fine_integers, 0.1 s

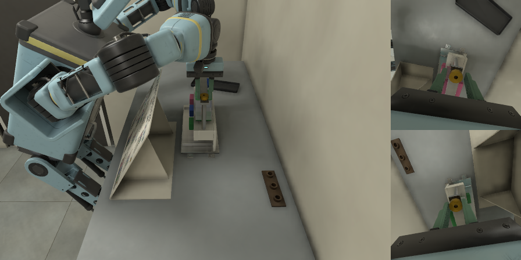R 488 -123 245, 0 -1 -100, -100 0 0, 28. L 488 181 241, 0 0 -100, 100 0 0, 41. Base. Camera 459 -901 690, 0 80 -60, 100 0 0
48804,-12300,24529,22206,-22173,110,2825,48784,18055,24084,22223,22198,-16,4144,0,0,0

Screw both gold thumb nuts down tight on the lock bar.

48897,-12213,24521,22232,-22192,110,1927,48783,18054,23984,22222,22197,-11,1944,-3,-14,0
